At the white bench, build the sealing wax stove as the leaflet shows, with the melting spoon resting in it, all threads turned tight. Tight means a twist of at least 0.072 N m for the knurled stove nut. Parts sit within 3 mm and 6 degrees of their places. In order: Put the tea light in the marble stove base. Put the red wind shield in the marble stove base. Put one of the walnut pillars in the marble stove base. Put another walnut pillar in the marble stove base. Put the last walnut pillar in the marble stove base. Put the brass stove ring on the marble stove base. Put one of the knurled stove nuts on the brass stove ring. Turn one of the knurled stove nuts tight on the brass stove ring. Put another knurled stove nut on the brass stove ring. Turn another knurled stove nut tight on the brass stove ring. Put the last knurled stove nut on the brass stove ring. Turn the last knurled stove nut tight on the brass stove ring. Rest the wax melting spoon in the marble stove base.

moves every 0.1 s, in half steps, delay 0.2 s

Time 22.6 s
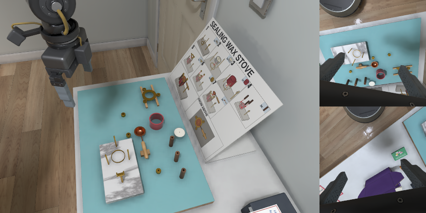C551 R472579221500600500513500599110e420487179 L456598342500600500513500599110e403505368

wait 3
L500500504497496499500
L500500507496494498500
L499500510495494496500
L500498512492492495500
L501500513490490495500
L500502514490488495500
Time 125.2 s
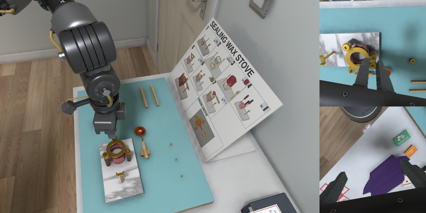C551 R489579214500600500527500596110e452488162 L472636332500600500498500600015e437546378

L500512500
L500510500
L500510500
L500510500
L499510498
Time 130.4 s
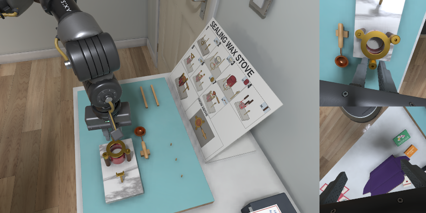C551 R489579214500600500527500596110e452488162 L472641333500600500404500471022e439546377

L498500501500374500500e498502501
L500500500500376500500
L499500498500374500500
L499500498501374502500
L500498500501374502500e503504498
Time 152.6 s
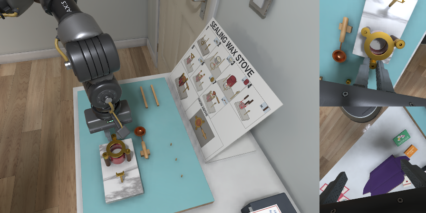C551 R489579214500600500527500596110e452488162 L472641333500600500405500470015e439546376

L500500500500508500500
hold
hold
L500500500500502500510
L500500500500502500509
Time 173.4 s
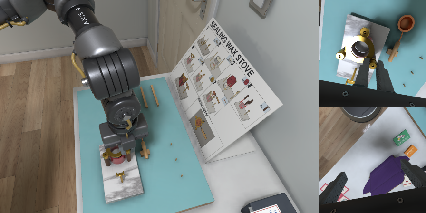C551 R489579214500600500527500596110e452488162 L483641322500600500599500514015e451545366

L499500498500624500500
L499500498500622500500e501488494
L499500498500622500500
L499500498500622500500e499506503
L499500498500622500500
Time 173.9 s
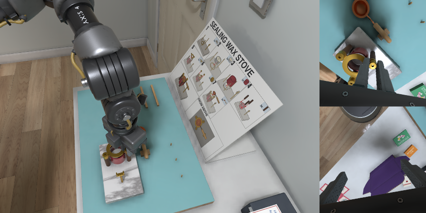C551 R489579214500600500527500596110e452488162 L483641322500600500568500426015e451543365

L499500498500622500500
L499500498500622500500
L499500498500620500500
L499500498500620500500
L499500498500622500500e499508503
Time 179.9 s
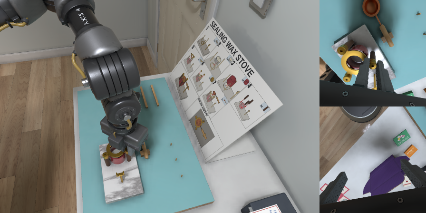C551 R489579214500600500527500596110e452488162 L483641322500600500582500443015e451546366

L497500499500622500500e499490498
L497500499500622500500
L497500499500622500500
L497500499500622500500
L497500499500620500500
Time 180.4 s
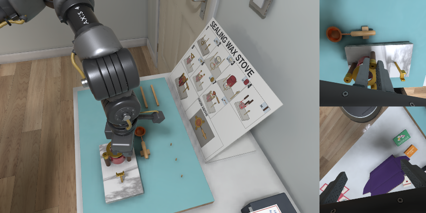C551 R489579214500600500527500596110e452488162 L484641322500600500488500401015e451543365

L497500499500622500500e500504500
L498500501501622502500
L498500501501622502500
L498500501500620500500
L500500500500620500500
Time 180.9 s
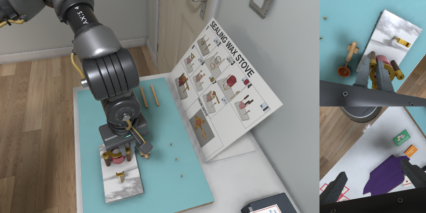C551 R489579214500600500527500596110e452488162 L483641322500600500407500464015e451543365

L500500500500620500500e501508502
L500500500500608500500
L500500500500590500500
L500500500500554500500
hold
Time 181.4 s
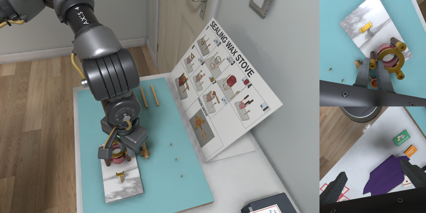C551 R489579214500600500527500596110e452488162 L483641322500600500422500562015e451543365

hold
hold
L500500500500486500510
L500500500500466500507
L500500500500432500500
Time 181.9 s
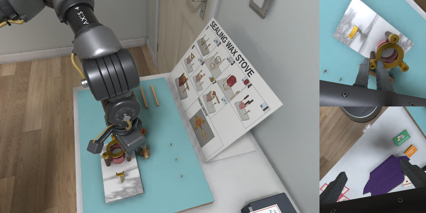C551 R489579214500600500527500596110e452488162 L483641322500600500438500578015e451543365

L500500500500402500500e499504503
L500500500500386500500
L500500500500384500500
L500500500500384500500
L500500500500382500500e498504504
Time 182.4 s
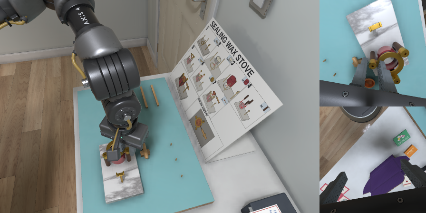C551 R489579214500600500527500596110e452488162 L483641322500600500401500516022e451545366

L500500500500382500500
L499498498500384500500
L499498498500380500500
L498500501500380500500
L500500500500382500500e502508499
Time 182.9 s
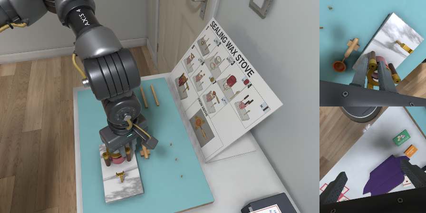C551 R489579214500600500527500596110e452488162 L483641322500600500436500423022e451548367

L500500500501382502500
L500500500501382502500
L499500498500382500500e498504504
L500500500500382500500
L500498500500382500500e501486494
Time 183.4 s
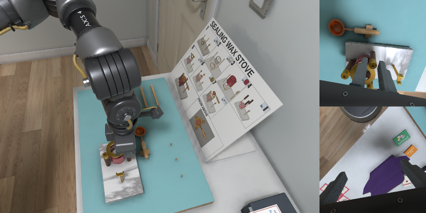C551 R489579214500600500527500596110e452488162 L483641322500600500525500403022e451550367

L498500501500382500500
L499500498500382500500e502498496
L499500498500380500500
L500500500500384500500
L500500500500398500500e499506503
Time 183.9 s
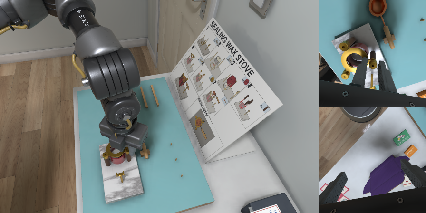C551 R489579214500600500527500596110e452488162 L483641322500600500596500474022e451549367

L500500500500420500486
L500498500500482500500
L500500500500544500500
L500500500501588502500e502490496
L500500500500608500500
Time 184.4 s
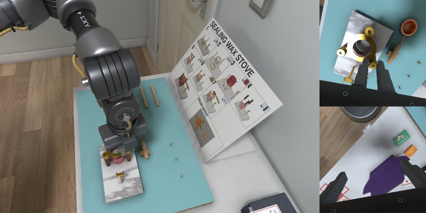C551 R489579214500600500527500596110e452488162 L483641322500600500590500544015e451550368

L500500500500616500500
L500500500500618500500e501490497
L500500500500618500500
L500500500500618500500
L500500500500618500500e501486494
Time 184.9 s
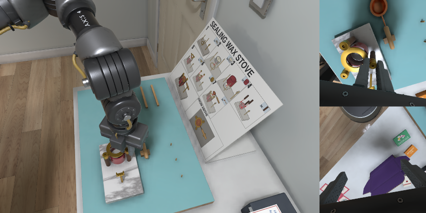C551 R489579214500600500527500596110e452488162 L483641322500600500590500456015e451548367

L500500500500618500500
L500500500500616500500
L500500500500616500500
L500500500500616500500
L500500500500616500500e501490497
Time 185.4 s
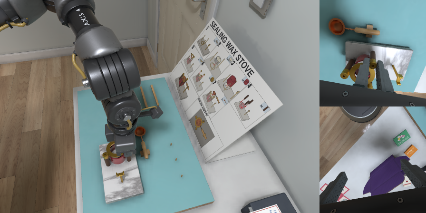C551 R489579214500600500527500596110e452488162 L483641322500600500507500400015e451546366

L499500498499618498500
L499500498499614498500e500486496
L499500498500594500500
L499500498500568500500
L499500498500548500500
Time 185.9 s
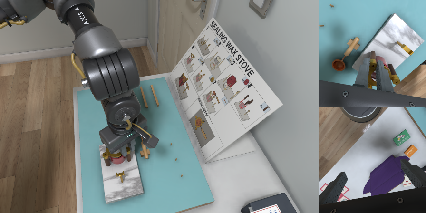C551 R489579214500600500527500596110e452488162 L483641322500600500413500450015e451543365

L499500498500536500500
L499500498500524500500
L499500498500516500500
L499500498500510500500
hold
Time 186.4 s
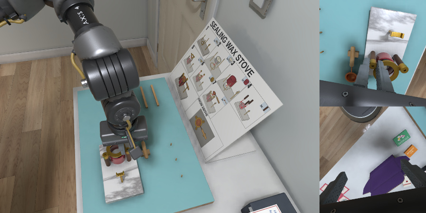C551 R489579214500600500527500596110e452488162 L483641322500600500402500482015e452543365

hold
L499500498498500501510
L499500498498500501509
hold
hold
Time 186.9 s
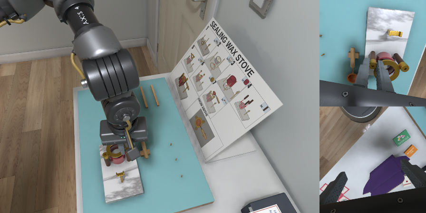C551 R489579214500600500527500596110e452488162 L483641322500600500401500486015e452543365

hold
hold
hold
hold
L501496502
L501486502
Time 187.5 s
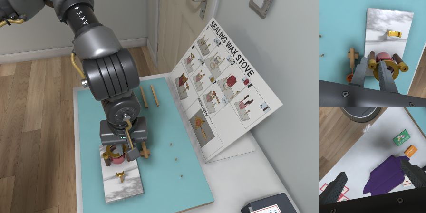C551 R489579214500600500527500596110e452488162 L483641321500600499401500486024e451543365

L503476505500498500506
L512476516500494500500
L525482532502492499500
L536494546500492500500
L543506553500490500500
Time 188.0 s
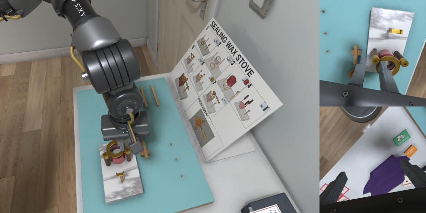C551 R489579214500600500527500596110e452488162 L485637324500600499401500483030e450541366

L537526548500490500500
L526542533502490499500
L512542516
L505532504500496500500e505530504
L500516500e502522503
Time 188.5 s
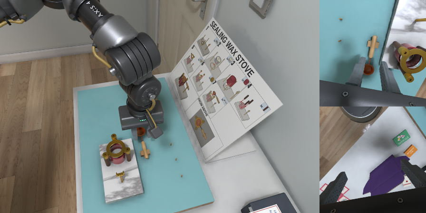C551 R489579214500600500527500596110e452488162 L493643335500600500403500475030e450544367

Le499510503
L500500500
hold
hold
L499514498
L499532498
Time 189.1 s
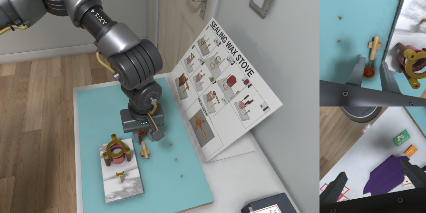C551 R489579214500600500527500596110e452488162 L494646335500600500403500474030e450548368

L502546499
L502550499
L500542500
L500526500
L500510500
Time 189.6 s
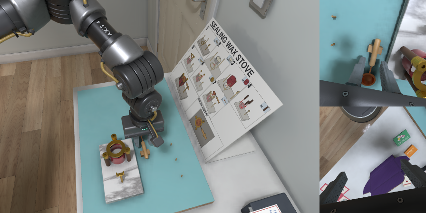C551 R489579214500600500527500596110e452488162 L494654334500600500403499474030e452553367

hold
hold
L500500500500498500477
hold
hold
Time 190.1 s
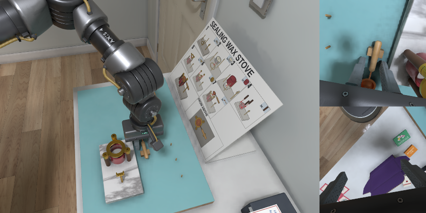C551 R489579214500600500527500596110e452488162 L494657334500600500403500474030e453556367

hold
hold
hold
L500490500
L500472500500500500497
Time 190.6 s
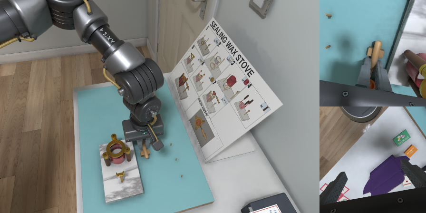C551 R489579214500600500527500596110e452488162 L494657334500600500404500473010e453556367

L498446497500500500497
L495420492
L488402481
L479398466
L464418447
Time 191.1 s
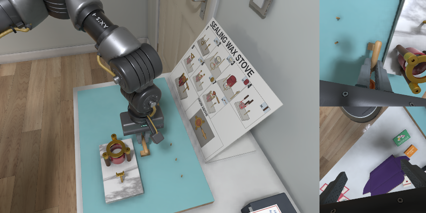C551 R489579214500600500527500596110e452488162 L493645333500600499404500473010e451550368

L451448427e504458481
L446478418
L448496417
L458510434
L475520464
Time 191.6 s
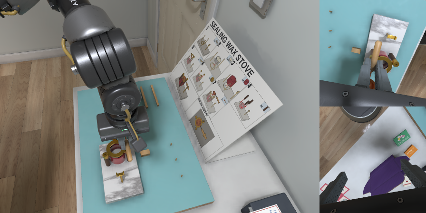C551 R489579214500600500527500596110e452488162 L482630315500600500404500473010e451538363

L490518485
L497510495
hold
hold
hold
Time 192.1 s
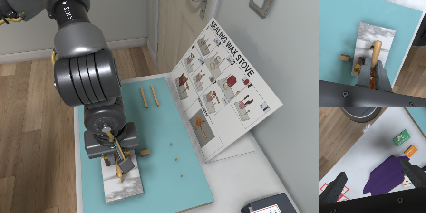C551 R489579214500600500527500596110e452488162 L478633310500600500404499473010e454540361

L500512500
L499524503
L499530503
L500528500
L501522497
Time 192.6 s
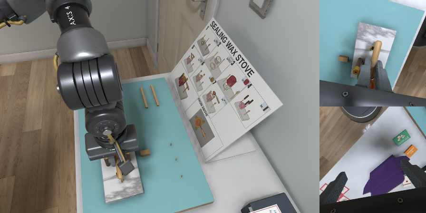C551 R489579214500600500527500596110e452488162 L478636311500600500404499473010e455542361

L499516498
L500510500
L500508500
L500506500
hold
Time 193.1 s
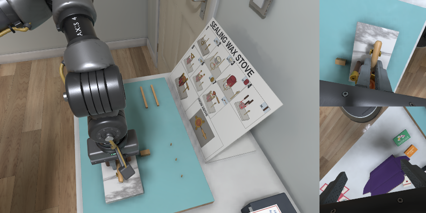C551 R489579214500600500527500596110e452488162 L478641310500600500404499473010e456546361

hold
hold
L500500500500500500510
hold
hold
hold
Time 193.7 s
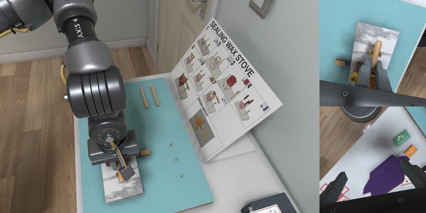C551 R489579214500600500527500596110e452488162 L478642310500600500404500473020e456546360

L500492500
L500478500
L500460500500500500540
L499444498500500500540e487458499
L500426500500500500540e479444501
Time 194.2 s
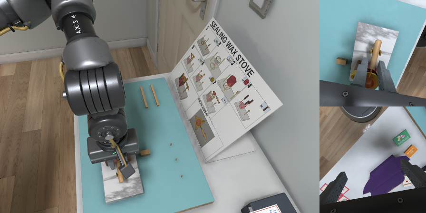C551 R489579214500600500527500596110e452488162 L478639310500600500404500473027e456545361

L500410500500500500540e474438500
L500406500500500500540e469430496
L498412501500500500533e468424490
L498428501e472438489
L499450498
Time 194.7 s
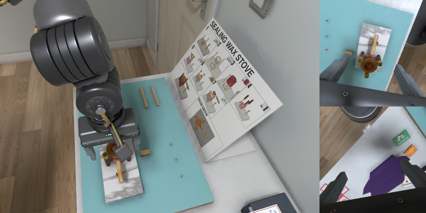C551 R489579214500600500527500596110e452488162 L479619310500600499404500473099e450531361

L502472499
hold
L501498502
hold
hold
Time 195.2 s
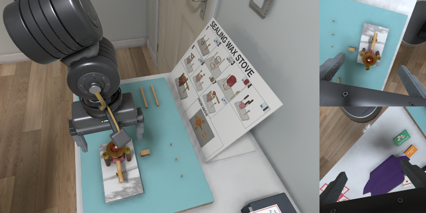C551 R489579214500600500527500596110e452488162 L479609310500600499404500473110e446522360

hold
hold
hold
hold
hold
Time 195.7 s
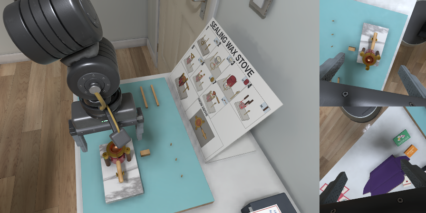C551 R489579214500600500527500596110e452488162 L478609311500600499404500473110e446522360

hold
hold
hold
hold
hold
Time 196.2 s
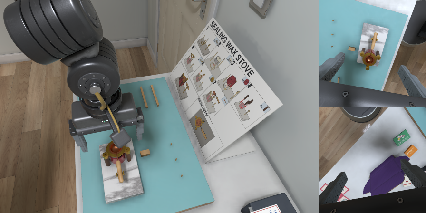C551 R489579214500600500527500596110e452488162 L478609311500600499404500473110e446522360

done
